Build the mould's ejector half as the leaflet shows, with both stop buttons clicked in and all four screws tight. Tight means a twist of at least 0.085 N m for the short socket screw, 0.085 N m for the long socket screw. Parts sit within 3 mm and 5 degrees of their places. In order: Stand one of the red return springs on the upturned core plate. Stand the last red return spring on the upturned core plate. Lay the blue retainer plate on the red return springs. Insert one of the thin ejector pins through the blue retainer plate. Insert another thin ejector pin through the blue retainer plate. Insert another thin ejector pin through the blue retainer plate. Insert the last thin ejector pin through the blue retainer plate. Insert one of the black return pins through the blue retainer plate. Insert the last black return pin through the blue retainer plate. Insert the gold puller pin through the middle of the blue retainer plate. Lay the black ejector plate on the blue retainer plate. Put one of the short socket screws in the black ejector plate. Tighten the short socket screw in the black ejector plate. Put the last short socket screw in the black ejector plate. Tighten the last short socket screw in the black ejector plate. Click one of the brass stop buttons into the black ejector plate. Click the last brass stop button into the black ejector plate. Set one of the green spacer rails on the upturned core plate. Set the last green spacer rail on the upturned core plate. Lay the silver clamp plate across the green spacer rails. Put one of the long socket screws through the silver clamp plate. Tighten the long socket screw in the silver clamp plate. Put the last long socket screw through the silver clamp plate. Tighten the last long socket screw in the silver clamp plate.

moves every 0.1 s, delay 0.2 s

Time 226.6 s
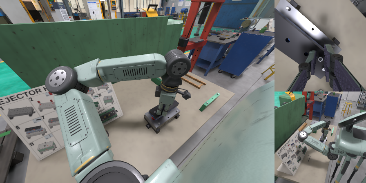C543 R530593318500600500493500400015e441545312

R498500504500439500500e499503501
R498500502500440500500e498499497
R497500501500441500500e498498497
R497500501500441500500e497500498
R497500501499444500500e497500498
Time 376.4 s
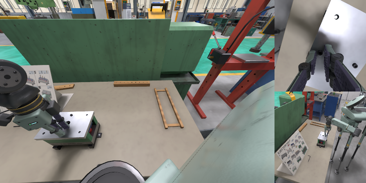C543 R426586291500600500453500588015e419542202

R500500500500500500493
R500500500500504500500
R500500499500524500500
R500500498500545500500e488521504
R500500497500556500497e491518502
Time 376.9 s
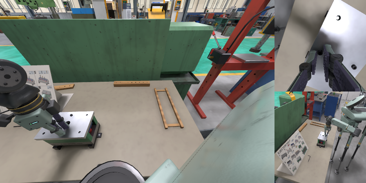C543 R426587291500600500458500591010e417545203

R500500497500559500500e497508499
R499500497500559500500e502500496
R499500497500560500500e501501497
R498500497500558500500e501502497
R497500497500559500500e502500498
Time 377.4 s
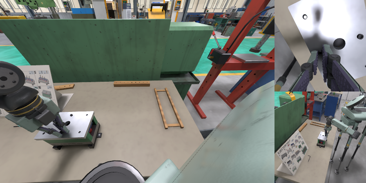C543 R426587289500600500554500584008e415549202

R497500498500559500500e503497497
R497500498500558500500e501500499
R496500499500559501500e501499499
R496500500500558501500e499502501
R496500500499559501500e499500501
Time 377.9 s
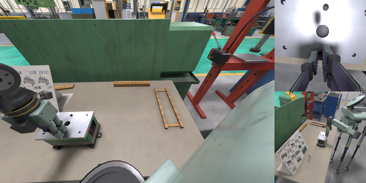C543 R424587289500600501600500494008e416550201

R496500501499560500500e501496501
R497500501500560500500e501497501
R497500502500559500500e497503503
R498500502500559501500e497502505
R498500503500559501500e499498503
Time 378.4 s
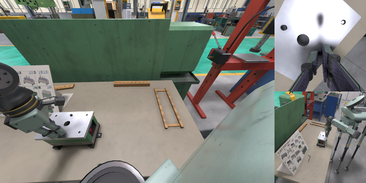C543 R423587289501600501544500410008e415550202

R499500503500559501500e498500504
R499500503500555500500e499498504
R499500502500536500500
R499500501500513501507
hold
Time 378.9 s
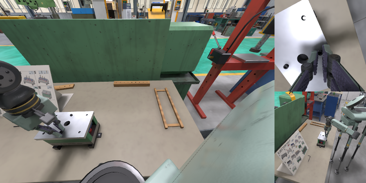C543 R423587291501600500447500415008e414550204

R498501500500495500500
R499501499500476500500e510485492
R499500497500455500500
R500499497500443500500e513482491
R500500497500442500500e505496495
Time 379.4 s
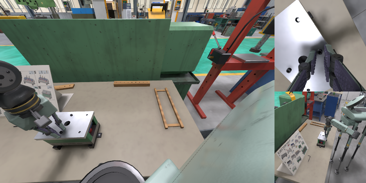C543 R423587291500600500462500407015e418544202

R500500497500442500500e501502497
R501500497500441500500e503499496
R502500497500441500500e502499497
R503500498500441500500e500502498
R503500499500441500500e500501499
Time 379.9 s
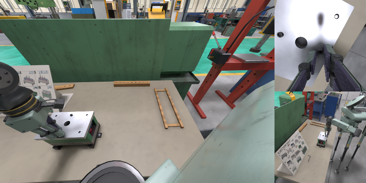C543 R423587289500600500562500421015e420543200

R503500499500440500500e501500499
R503500500500441500500e502497500
R503500500500440500500e500499501
R503500501500442500500e498501502
R503500502500442500500e497503503
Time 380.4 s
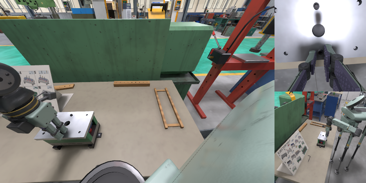C543 R425587288500600500599500516015e420542200

R502500502500441500500e497502504
R502500503500441500500e500497503
R501500503500441500500e500497503
R501500503500441500500e498501503
R500500503500440500500e495504504
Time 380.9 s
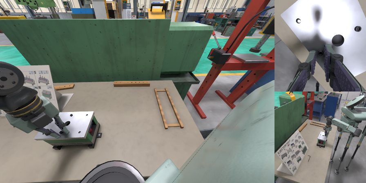C543 R426587290500600500535500594015e419542201

R499500503500445500500e501495502
R499500502500466500500
R500500500500486500500
hold
R500500500
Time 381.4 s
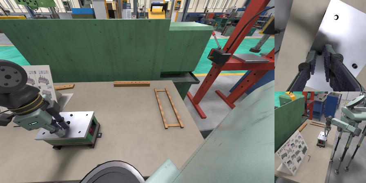C543 R426587291500600500453500588015e420540202

R500500500500501500493
hold
R500500500500504500500
R501500499500524500500
R501500498500545500497e482530506
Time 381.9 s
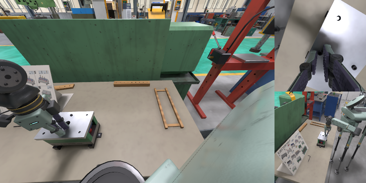C543 R426587291500600500455500589009e420541202

R500500497500556500500e486525504
R500500497500559500500e496510500
R499500497500559500500e499505499
R499500497500559500500e500503498
R498500497500559500500e502500497
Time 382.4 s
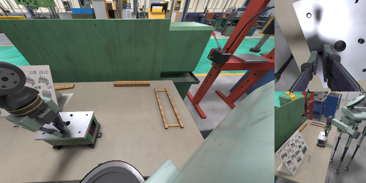C543 R426587289500600500544500590008e415549203

R498500497500559500500e505495496
R497500498499559500500e502498498
R497500498499559500500e500500499
R497500499500560500500e499502500
R496500499500559500500e500501500
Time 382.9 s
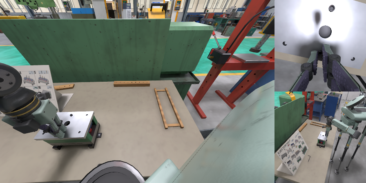C543 R425587289500600500600500505008e416549202

R496500500500559500500e502497500
R497500501500560501500e500499502
R497500501500559501500e497503504
R497500502500559501500e498501503
R498500502499559500500e499498503
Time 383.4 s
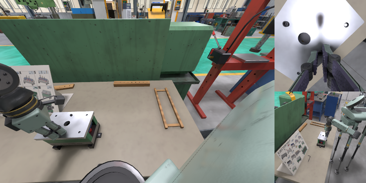C543 R423587289500600501553501415008e415550202

R498500503500559500500e499498503
R499500503500559500500e498499505
R499500503500554501500e501494502
R499500502500535501500e503492500
R499500501500515501507
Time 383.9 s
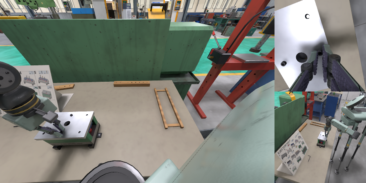C543 R423587291501600500454500411008e414549204

hold
R499500500500496500500
R499501499500476500500
R499500498500454500500e512484491
R500500497500442500500e511486492
